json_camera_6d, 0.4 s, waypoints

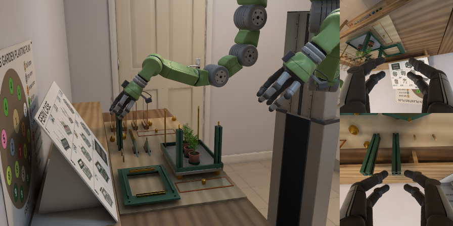R -223 -1 1387, -62 78 6, 24 26 -94, 34, tips 19 -25 146, 18 25 146, -18 25 146, -18 -25 146. L 266 -37 914, -63 71 32, -19 26 -95, 52, tips 18 34 147, 18 -33 146, -18 -33 146, -18 34 146. Base. Camera 550, -1 -96 -27
{"right": {"position": [-0.223, -0.001, 1.387], "rotation": [0.750, 0.562, 0.348, 0.237, 0.263, -0.935], "gripper": 0.034, "thumb": [0.019, -0.025, 0.146], "index": [0.018, 0.025, 0.146], "middle": [-0.018, 0.025, 0.146], "ring": [-0.018, -0.025, 0.146]}, "left": {"position": [0.266, -0.037, 0.914], "rotation": [0.755, 0.655, 0.032, -0.189, 0.265, -0.946], "gripper": 0.052, "thumb": [0.018, 0.034, 0.147], "index": [0.018, -0.033, 0.146], "middle": [-0.018, -0.033, 0.146], "ring": [-0.018, 0.034, 0.146]}, "base": [0.000, 0.000, 0.000]}

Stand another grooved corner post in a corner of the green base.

{"right": {"position": [-0.223, 0.036, 1.396], "rotation": [0.753, 0.559, 0.347, 0.236, 0.263, -0.936], "gripper": 0.035, "thumb": [0.019, -0.025, 0.146], "index": [0.018, 0.025, 0.146], "middle": [-0.018, 0.025, 0.146], "ring": [-0.018, -0.025, 0.146]}, "left": {"position": [0.266, -0.037, 0.913], "rotation": [0.755, 0.655, 0.032, -0.189, 0.264, -0.946], "gripper": 0.052, "thumb": [0.018, 0.034, 0.146], "index": [0.018, -0.034, 0.146], "middle": [-0.018, -0.034, 0.146], "ring": [-0.018, 0.034, 0.146]}, "base": [0.000, 0.000, 0.000]}
